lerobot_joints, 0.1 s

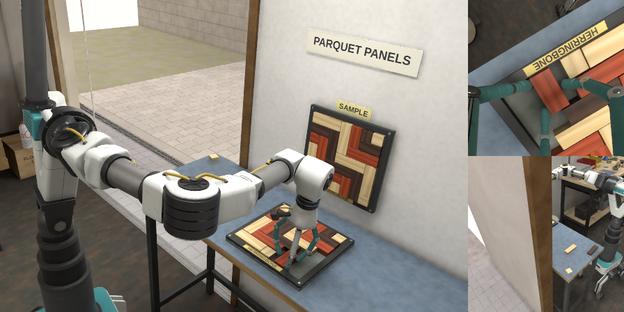R joints 120 80 -120 102 100 -81 -20, 503 -514 29, -2 13 -99, 77 63 7, 50, tips 0 -31 199, 29 17 200, -26 13 199. Torso joints 266. Base. Camera -162 -1114 797, 53 71 -46, 81 -58 5
{"j1.pos": 120.1, "j2.pos": 80.4, "j3.pos": -120.3, "j4.pos": 101.9, "j5.pos": 99.7, "j6.pos": -81.1, "j7.pos": -20.3, "grip.pos": 28, "thumb_x.pos": 0.0, "thumb_y.pos": -31.1, "thumb_z.pos": 199.0, "index_x.pos": 29.3, "index_y.pos": 16.6, "index_z.pos": 199.8, "middle_x.pos": -25.8, "middle_y.pos": 12.9, "middle_z.pos": 199.4, "t1.pos": 266.3, "forward.pos": 0.0, "left.pos": 0.0, "turn_left.pos": 0.0}

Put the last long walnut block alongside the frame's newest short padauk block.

{"j1.pos": 119.6, "j2.pos": 80.4, "j3.pos": -119.1, "j4.pos": 99.3, "j5.pos": 105.5, "j6.pos": -81.2, "j7.pos": -23.5, "grip.pos": 30, "thumb_x.pos": 0.0, "thumb_y.pos": -32.4, "thumb_z.pos": 198.9, "index_x.pos": 29.9, "index_y.pos": 16.8, "index_z.pos": 199.9, "middle_x.pos": -28.6, "middle_y.pos": 15.2, "middle_z.pos": 199.4, "t1.pos": 266.3, "forward.pos": 0.0, "left.pos": -0.1, "turn_left.pos": 0.0}
